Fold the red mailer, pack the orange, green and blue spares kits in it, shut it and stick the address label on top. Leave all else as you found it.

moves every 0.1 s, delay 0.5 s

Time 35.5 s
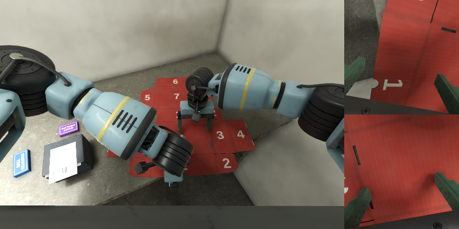C552 R521636333501598482400500493100e582564299 L499634299498596528493472596109e434549303 E500552

hold
hold
hold
hold
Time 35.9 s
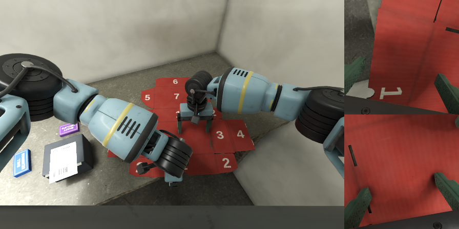C552 R521638334502598482400501494100e582565300 L499638301498596529493471595109e434552304 E500552

L500500502
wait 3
L499498507502500500500
L499495511504500500500
L499490508505500500500
L500485504506500500500
L500481503507500501500e506485501
L500480503507500501497e507484501
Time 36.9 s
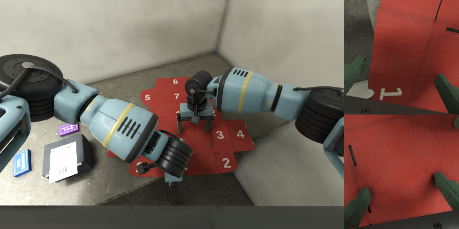C552 R521638333502598482400501494100e582565300 L499638302498596529493471595109e434551304 E500552

L501481503507500500500
L501482504507500500500
L501483506507500500497
R500508499 L501486508507499500500
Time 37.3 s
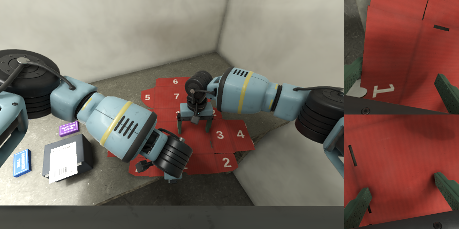C552 R521638333502598482400501494100e582565300 L499633304498593537493463593110e435547304 E500552

L500489513507500500497
L500492517507500500500
L499496521506499500497
L499501524506499500500
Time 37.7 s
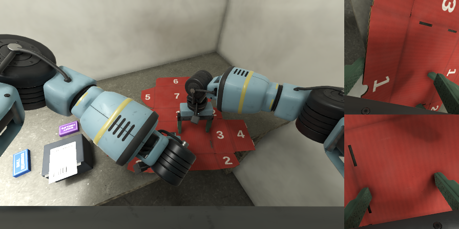C552 R521637333502598483400501494100e582565299 L499625305497588547494453588105e437542304 E500552

L499504524505500501497e501499500
L499506521505500501500e502500500
L499507519506499500497e503504500
L500509515506499500500
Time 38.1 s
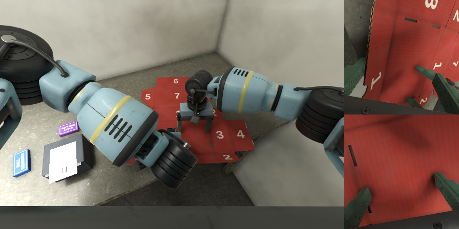C552 R521637334502599483400501494100e582565299 L499620310497583556494444583100e437540304 E500552

L500509513505500500497
L500508511504500499500
L500505509504499499497
L500502507503499500500
